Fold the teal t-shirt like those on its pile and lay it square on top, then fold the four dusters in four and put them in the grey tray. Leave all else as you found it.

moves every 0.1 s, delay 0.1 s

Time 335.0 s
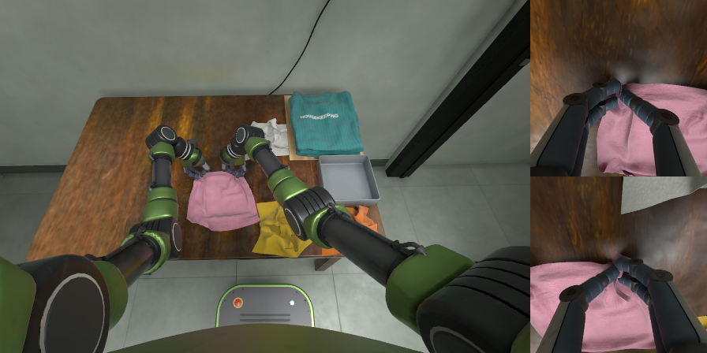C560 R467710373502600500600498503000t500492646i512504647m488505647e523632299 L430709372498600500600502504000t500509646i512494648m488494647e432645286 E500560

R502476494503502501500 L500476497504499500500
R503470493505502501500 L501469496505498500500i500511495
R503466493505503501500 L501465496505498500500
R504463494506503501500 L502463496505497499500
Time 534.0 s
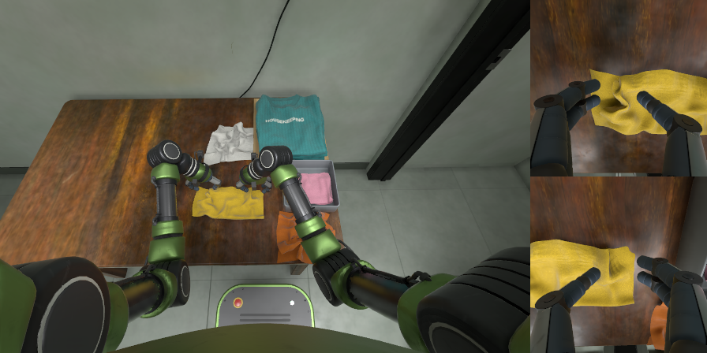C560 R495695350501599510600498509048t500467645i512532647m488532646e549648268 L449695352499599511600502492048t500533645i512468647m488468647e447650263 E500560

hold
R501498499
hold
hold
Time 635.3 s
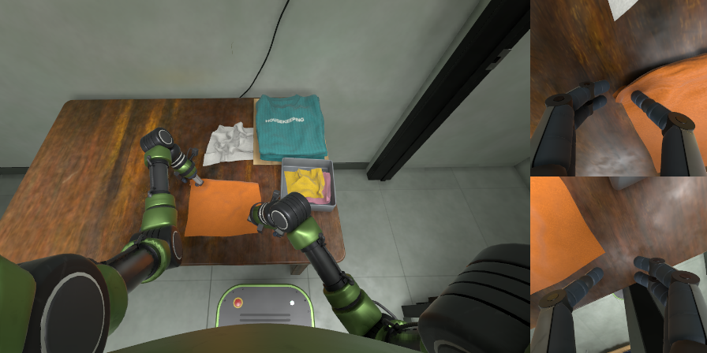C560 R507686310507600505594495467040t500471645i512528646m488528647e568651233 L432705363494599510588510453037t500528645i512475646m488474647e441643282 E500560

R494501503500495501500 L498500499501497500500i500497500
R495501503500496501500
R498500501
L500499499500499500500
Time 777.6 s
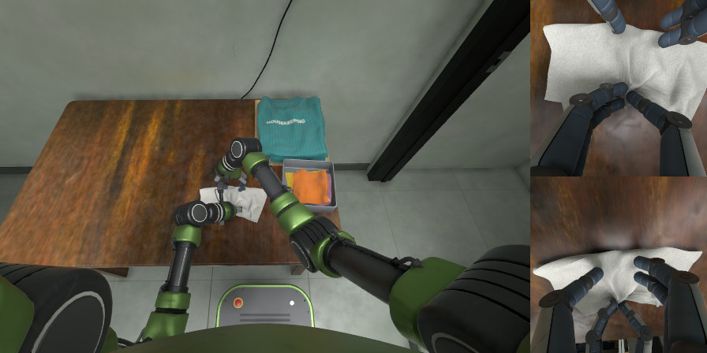C560 R469704353502600495600498499040t500471646i512528647m488528647e530641282 L464708332497590544600503502000t500519644i512503645m488502644e443652220 E500560

hold
hold
hold
R501503499
R501507499
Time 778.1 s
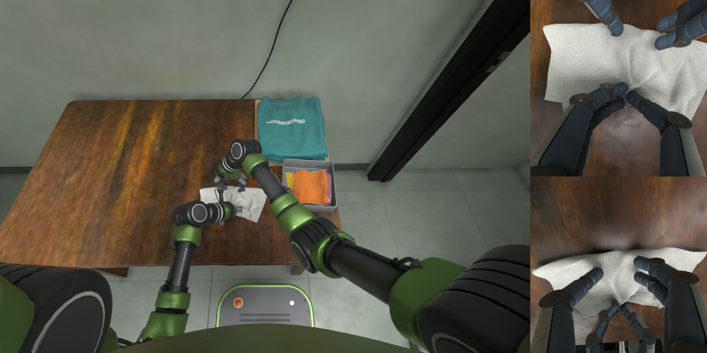C560 R468705353502600496600498499040t500471646i512528647m488528647e530641282 L464708332497590544600503502000t500519644i512503645m488502644e443652220 E500560

R501511499
R501514499
R501514499
R501513499
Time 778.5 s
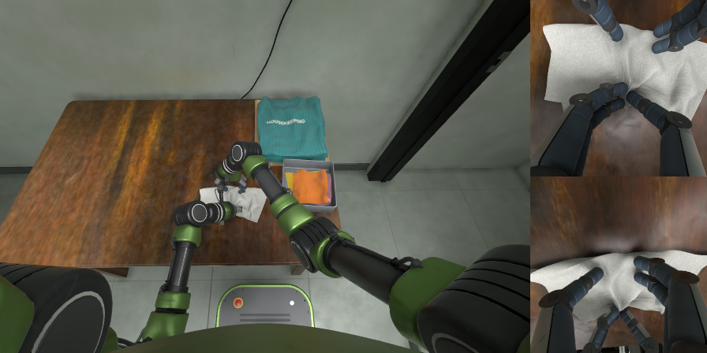C560 R468709353502600496600498499040t500471646i512528647m488528647e530641282 L464708332497590544600503502000t500519644i512503645m488502644e443652220 E500560

hold
hold
hold
hold
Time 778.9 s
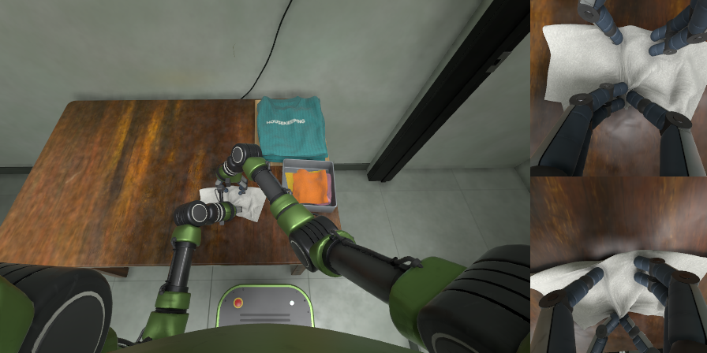C560 R468711353501600496600499499039t500471645i512528647m488528647e529641282 L464708332497590544600503502000t500519644i512503645m488502644e443652221 E500560

hold
R500502499t500505500i500495500m500495500
R498502499
R497502498m500495500
R497502498t500504500i500495500m500495500
R497502498t500504500i500495500m500495500
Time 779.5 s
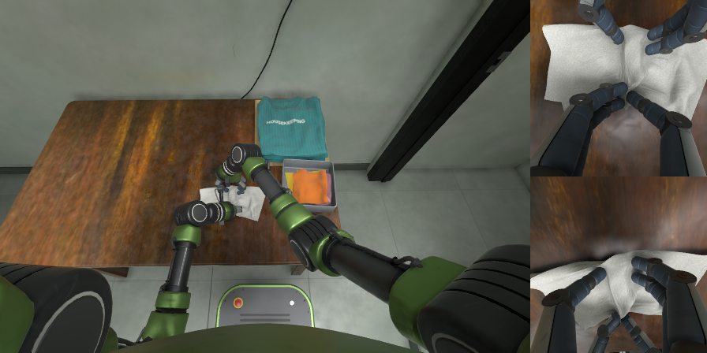C560 R467711353501600496600499499031t500476645i512524646m488523647e529640283 L464708332497590544600503502000t500519644i512503645m488502644e443652221 E500560

R497502498t500504500m500495500
R496502498t500504500i500496500m500495500
R496502498t500504501i500496501m500495500
R496502498t500504501i500496501m500495500
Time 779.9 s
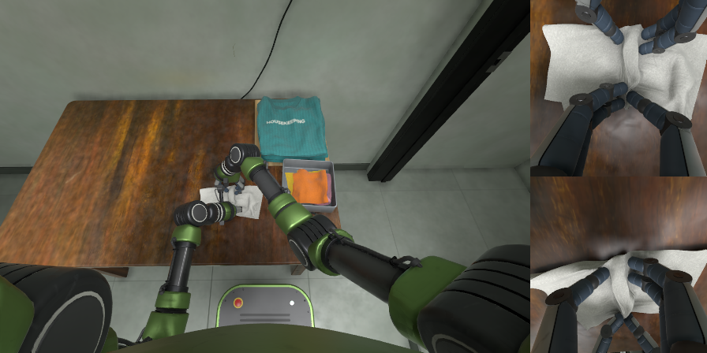C560 R466711353501600496600498499021t500481645i512519646m488518647e528640283 L464708332497590544600503502000t500519644i512503645m488502644e443652221 E500560

R496502498t500504500i500495500m500494499
R496503498t500505500i500494500m500494500
R496503498t500505500m500495500
R496502498t500504500i500495500m500495500
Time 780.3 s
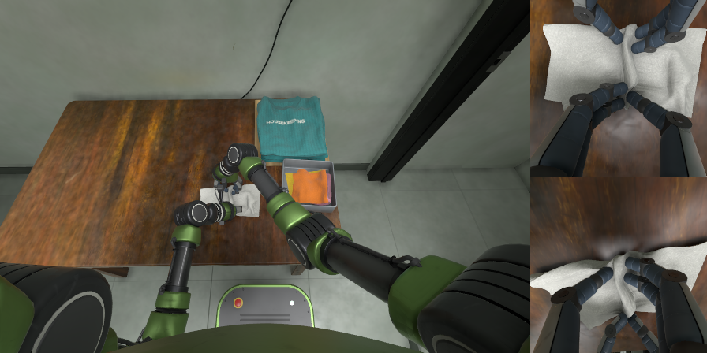C560 R465711353502600496600498499012t500485645i512516647m488513647e527640284 L464708332497590544600503502000t500519644i512503645m488502644e443652221 E500560

R497502498t500505500i500495500m500494500
Rt500505500i500495500m500494500
R499503499i500495500m500494499
Rt500505500i500494500m500493499
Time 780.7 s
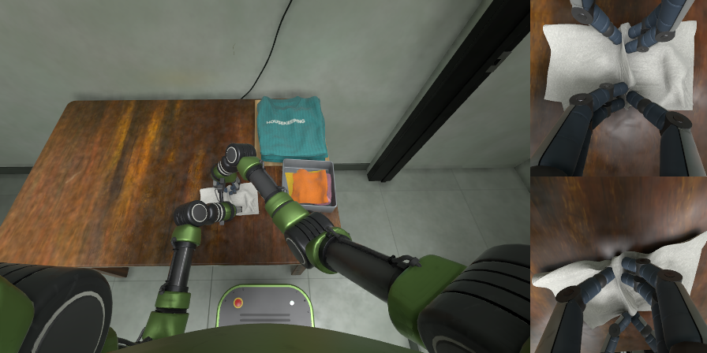C560 R463711353502600496600498499003t500490646i512511647m488509648e527639284 L464708332497590544600503502000t500519644i512503645m488502644e443652221 E500560

Rt500501500i500494500m500493499
R501503498t500503499i500497499m500495498
Rt500510496i500492497m500490496
Rt500516492i500488494m500487493
Rt500518491i500487494m500485493
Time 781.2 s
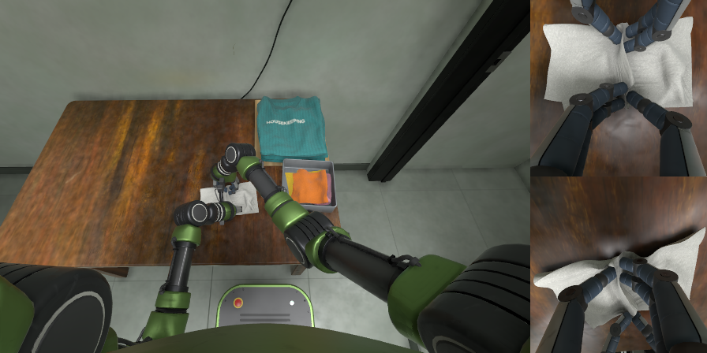C560 R463711353502600496600498499000t500492646i512508647m488507648e526639284 L464708332496590544600503502000t500519643i512503645m488502644e442652221 E500560

R501503498t500517492
L501499499
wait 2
R501500498 L501497499
R501497498 L501495499
R501493498501499500500 L501491499
R501488499 L501489499501499500500
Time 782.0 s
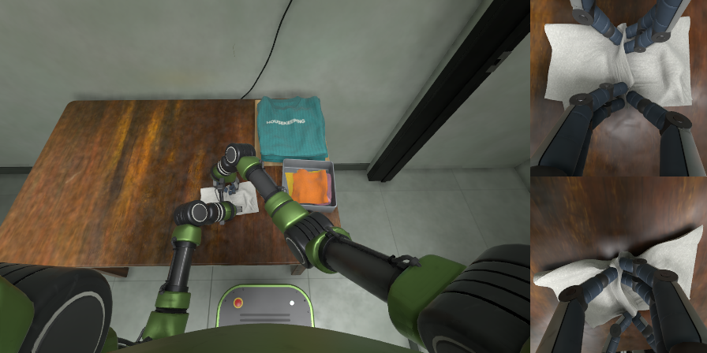C560 R463710353502600496600498499000t500492645i512508647m488507647e527639284 L464707332497590544600503502000t500518643i512503645m488502644e443652221 E500560

R501484499501498500500 L501487500
R502483499 L501486499
R502483499500498500500 L501486500500499500500
R502483500501498500500 L502486500500499500500
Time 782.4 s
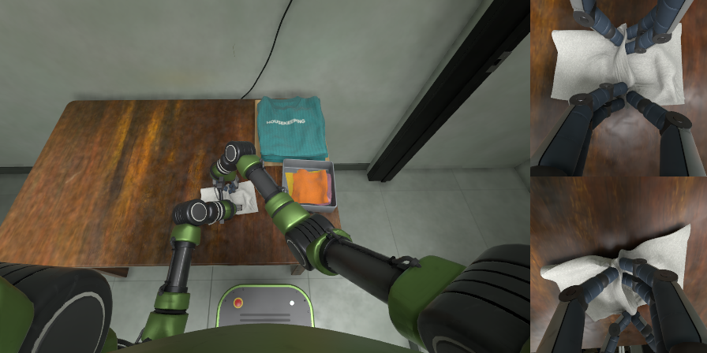C560 R464707353502600497600498501000t500492645i512508647m488507647e527640283 L464704332496589545600503503000t500518643i512503645m488502644e442652220 E500560

R501483500 L502487500
R501483500501498500500 L502487500501499500500
R501486499 L501488499
R501488499 L501490499
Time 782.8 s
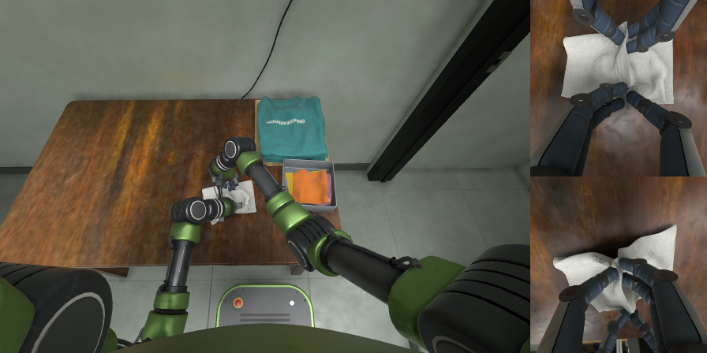C560 R464701353502600497600498503000t500492645i512508647m488507647e528640282 L465699332496589545600502505000t500518643i512503645m488502644e442652220 E500560

R501492499500499500500
hold
hold
hold
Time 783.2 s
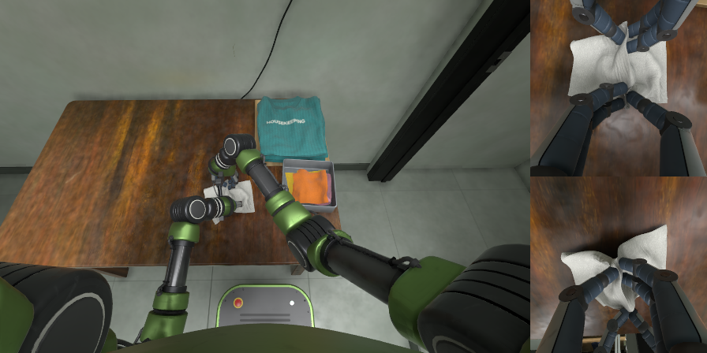C560 R464699353502600498600498504000t500492645i512508647m488507647e528640282 L465697332496589545600502505000t500518643i512503645m488502644e442652220 E500560

hold
R500495499 L501495499
R501490499501501500500 L501490499
R501484499 L501484499
R501479499502501500500 L501479500
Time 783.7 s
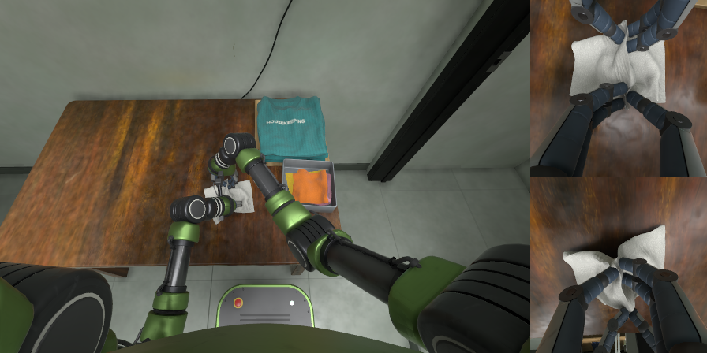C560 R464697353502600498600498504000t500492645i512508647m488507647e528640282 L465696332496589545600502505000t500518643i512503645m488502644e442652220 E500560

R501474500 L501475501501501500500
R502472501502501500500 L501472501
R503471502502501500500 L501472502501501500500
R503472503502501500500 L501472502502501501500
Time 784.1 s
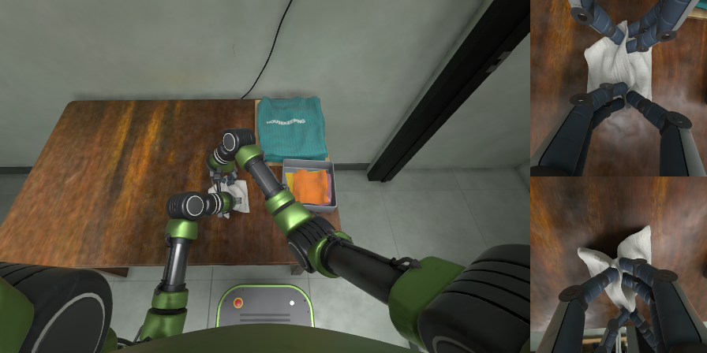C560 R464690353502600499600498503000t500492645i512508647m488507647e528641282 L465690332496589546600502504000t500518643i512503645m488502644e442652221 E500560

R504473503502501500500 L503473503
R506473504502501500500 L505474504
R510474505 L508475505501501500500
R513475507501501500500 L512476507501502500500
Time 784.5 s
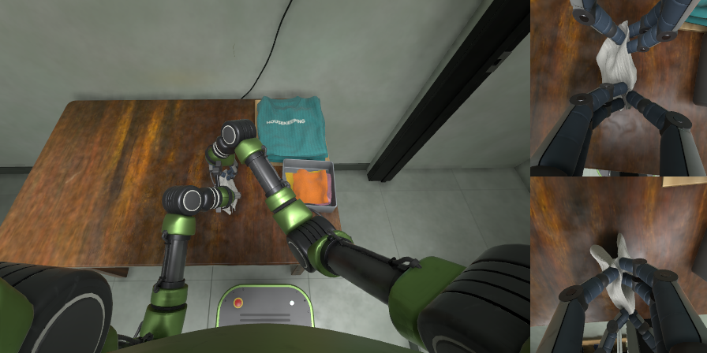C560 R465681355502600502600498502000t500492645i512508647m488507647e528640282 L466680334496588547600503503000t500518643i512503645m488502644e442652224 E500560

R516477508501502500500 L515477508
R519478509 L519478509501502500500
R520479509501502500500 L520480510502501500500
R521481510 L520482509502501500500
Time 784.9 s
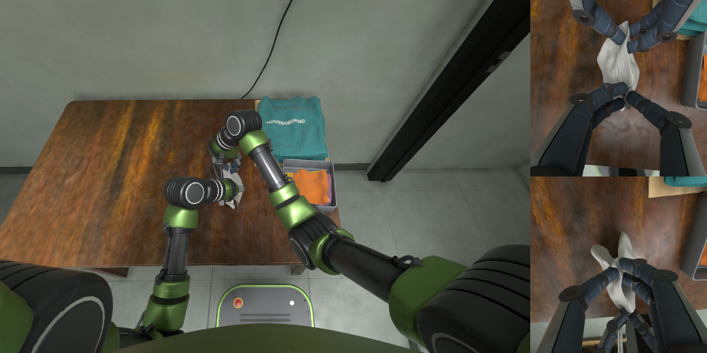C560 R470674357502600503600498500000t500492645i512508647m488507647e530640284 L470673337497588548600503502000t500518643i512503645m488502644e442653230 E500560

R518485508 L518485508
R515488507 L515488506
R510493504
L505496502
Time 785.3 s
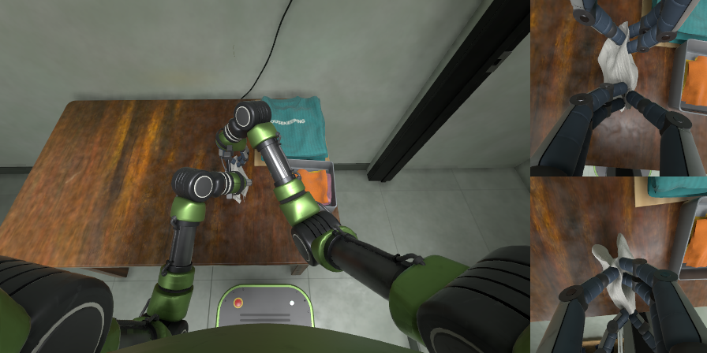C560 R475670360502600503600498499000t500492645i512508647m488507647e531640285 L475669339497587550600503501000t500518643i512503645m488502644e442654234 E500560

hold
hold
hold
hold
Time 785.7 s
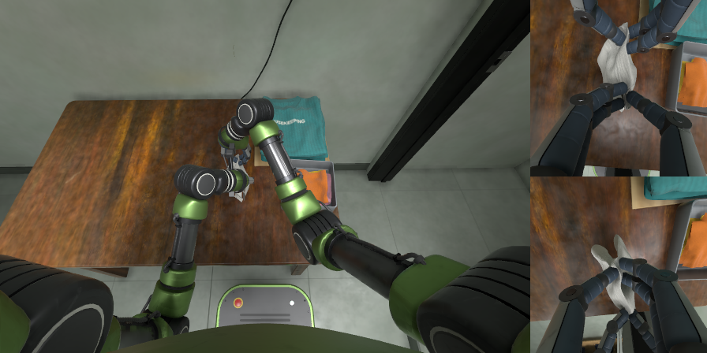C560 R477669360502600503600498499000t500492645i512508647m488507647e531639285 L476668340497587549600503501000t500518643i512503645m488502644e442654235 E500560

hold
hold
hold
hold
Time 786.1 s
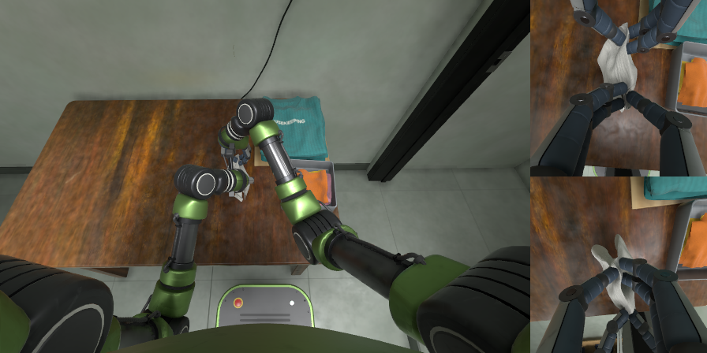C560 R477669361502600503600498499000t500492645i512508647m488507647e531639286 L476668340497587550600503501000t500518643i512503645m488502644e442654235 E500560

hold
hold
hold
hold
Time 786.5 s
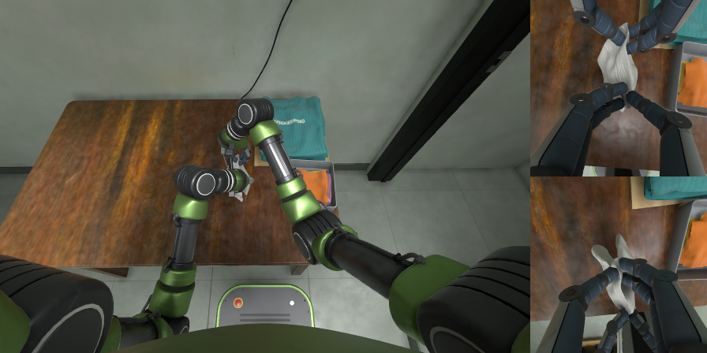C560 R477669361502600503600498499000t500492645i512508647m488507647e531639286 L476668340497587550600503501000t500518643i512503645m488502644e443654235 E500560

hold
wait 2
R505499500 L505500499500501500500
R509499501501501500500 L509500500
R515499502 L515500501
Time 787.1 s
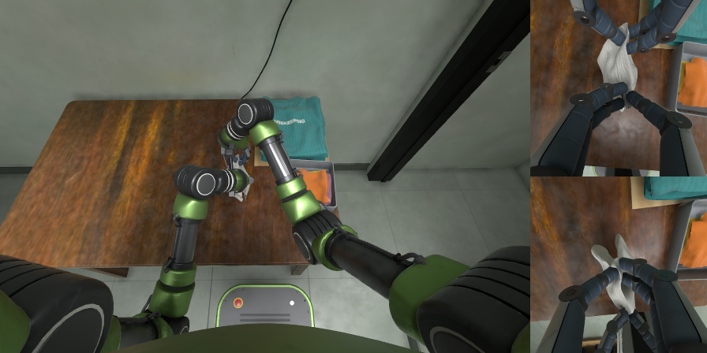C560 R477669361502600503600498499000t500492645i512508647m488507647e532640285 L477668340497587550600503501000t500518643i512503645m488502644e443654235 E500560

R519499502 L519500502500501500500
R524500503500501500500 L523501503
R527501503500501499500 L527501503500501499500
R531502504 L530502504500501499500
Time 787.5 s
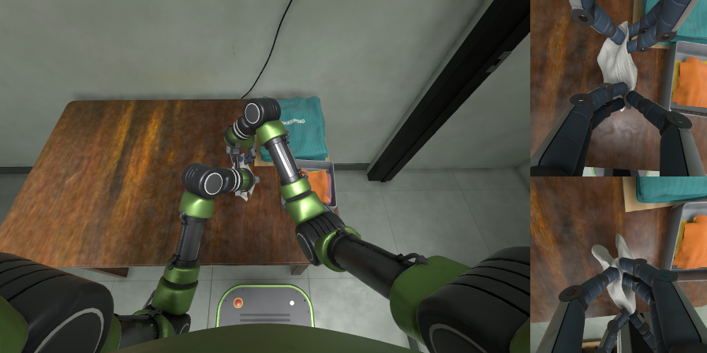C560 R483669362502600504600498498000t500492645i512508647m488507647e534641285 L482669341498587549600503500000t500518643i512503645m488502644e443654238 E500560

R534502504500501499500 L534502504500502499500
R536503504 L535503504
R536503504 L536503503499501499500
R536504503 L536504503
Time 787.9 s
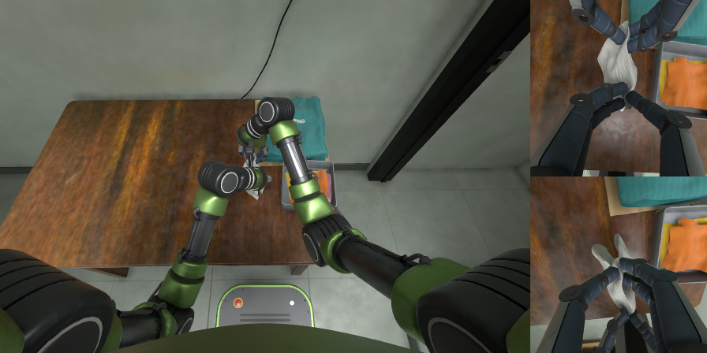C560 R492670363503600504600497497000t500492645i512508647m488507647e538642284 L491669342499587549600502498000t500518643i512503645m488502644e444654241 E500560

R536505503500500499500 L535505502499501499500
R536506502 L536506502500501498500
R535507503500500498500 L535507502500501498500
R535508502 L535507502500501497500
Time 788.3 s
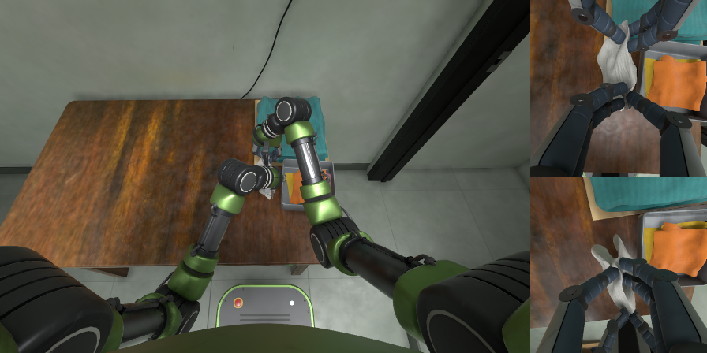C560 R505671364503600504600497497000t500492645i512508647m488507647e543643283 L504671343500587548600501498000t500518643i512503645m488502644e447654247 E500560

R534509502499500498500 L534508502
R533509501 L533509501500502498500
R532509501499500498500 L532509501500502497500
R530510500 L530510500
